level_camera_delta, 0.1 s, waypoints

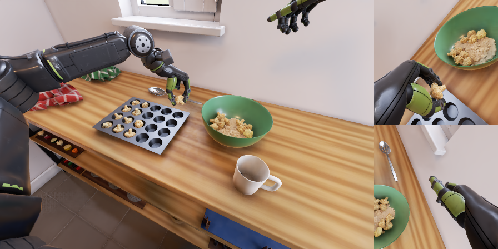R 287 102 460, 1 100 -1, -25 1 97, 0, tips 64 96 80, 23 81 105, 5 84 111, -13 78 105, -32 69 91. L -27 302 464, 3 99 -11, -77 -5 -63, 25, tips 15 -25 124, 24 -62 125, 6 -67 125, -10 -42 56, -22 -42 51. Base. Head 15 42. Camera 437, 0 67 74, 100 0 0

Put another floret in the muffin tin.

R500500499501501500500t500499499i500500500m500500500r500500500l500500500 L396540538501500500485t501488497i499506498m500506498r500500500l501501501 B500499500 E499500
